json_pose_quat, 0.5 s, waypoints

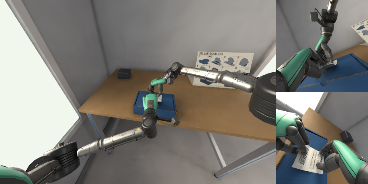R 624 -1 92, 0 0 -100, 29 96 0, 30, tips 15 24 125, 21 68 126, 4 69 125, -13 70 121, -28 72 109. L 551 -1 105, 77 -9 -64, -64 -17 -75, 0, tips 15 -37 123, 17 -47 124, 7 -45 63, -10 -42 56, -22 -41 51. Base. Camera 127 16 481, 78 15 -60, 18 -98 -2
{"right": {"position": [0.624, -0.001, 0.092], "rotation": [0.002, -0.144, -0.990, -0.002], "gripper": 0.030, "thumb": [0.015, 0.024, 0.125], "index": [0.021, 0.068, 0.126], "middle": [0.004, 0.069, 0.125], "ring": [-0.013, 0.070, 0.121], "little": [-0.028, 0.072, 0.109]}, "left": {"position": [0.551, -0.001, 0.105], "rotation": [0.244, -0.680, 0.596, -0.350], "gripper": 0.000, "thumb": [0.015, -0.037, 0.123], "index": [0.017, -0.047, 0.124], "middle": [0.007, -0.045, 0.063], "ring": [-0.010, -0.042, 0.056], "little": [-0.022, -0.041, 0.051]}, "base": [0.000, 0.000, 0.000]}

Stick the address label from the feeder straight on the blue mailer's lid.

{"right": {"position": [0.623, -0.003, 0.077], "rotation": [0.006, -0.146, -0.989, 0.002], "gripper": 0.031, "thumb": [0.016, 0.025, 0.125], "index": [0.021, 0.069, 0.126], "middle": [0.004, 0.072, 0.127], "little": [-0.028, 0.073, 0.109]}, "left": {"position": [0.553, 0.000, 0.104], "rotation": [0.243, -0.680, 0.597, -0.349], "thumb": [0.018, -0.047, 0.120], "index": [0.019, -0.037, 0.119], "ring": [-0.010, -0.043, 0.056], "little": [-0.021, -0.041, 0.051]}}
